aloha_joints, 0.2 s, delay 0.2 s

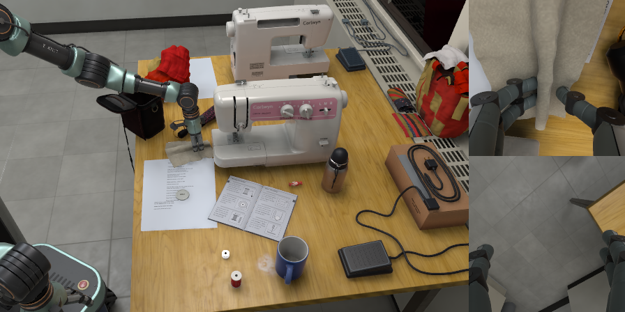R joints 56 0 58 0 -114 -90, 656 -238 1123, 0 0 -100, 0 100 0, 126, tips 0 -75 146, 12 74 147, -12 74 147. L joints 21 38 46 36 -70 -75, 471 589 849, 8 5 -100, -65 76 -2, 20, tips 0 20 146, 12 -17 146, -12 -17 147. Torso joints 863. Camera 1112 -395 1984, -31 63 -72, 89 46 2
[0.367, 0.655, 0.808, 0.620, -1.225, -1.306, 0.16, 0.000, 0.020, 0.146, 0.012, -0.017, 0.146, -0.012, -0.017, 0.147, 0.981, -0.001, 1.007, -0.002, -1.987, -1.571, 1.00, 0.000, -0.075, 0.146, 0.012, 0.074, 0.147, -0.012, 0.074, 0.147, 0.863]

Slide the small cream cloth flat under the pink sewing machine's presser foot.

[0.367, 0.653, 0.792, 0.631, -1.210, -1.317, 0.00, 0.000, -0.002, 0.137, 0.012, -0.003, 0.141, -0.012, -0.001, 0.141, 0.981, -0.001, 1.009, -0.002, -1.989, -1.570, 1.00, 0.000, -0.075, 0.146, 0.012, 0.074, 0.147, -0.012, 0.074, 0.147, 0.863]
